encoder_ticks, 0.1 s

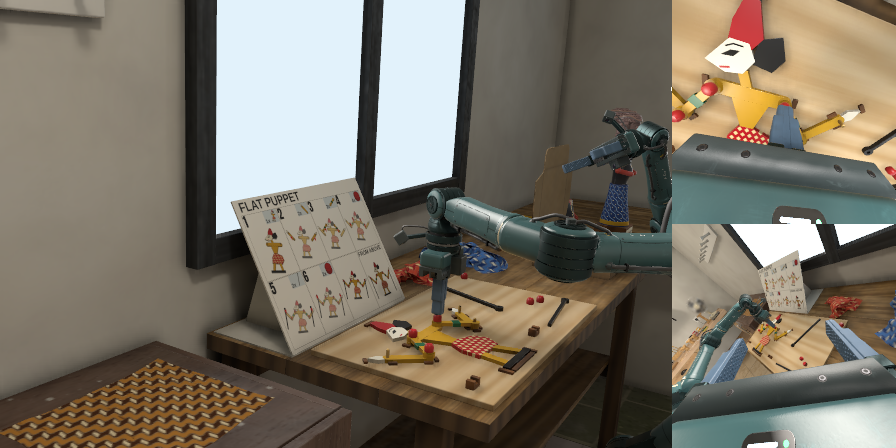R joints 30 63 25 140 -80 73 40, 348 -213 319, 68 67 -29, 55 -73 -40, 110. L joints 92 40 -88 79 -90 93 33, 545 236 57, 1 0 -100, -11 -99 0, 0. Torso joints 243. Base. Camera 194 1544 514, 39 -89 -22, -91 -41 4
2388,2770,2331,3646,1141,2873,2506,110,3093,2499,1048,2951,1029,3111,2428,0,243,0,0,2048

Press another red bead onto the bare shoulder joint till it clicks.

2388,2770,2328,3646,1141,2872,2506,110,3087,2499,1047,2952,1025,3104,2428,0,243,0,0,2048
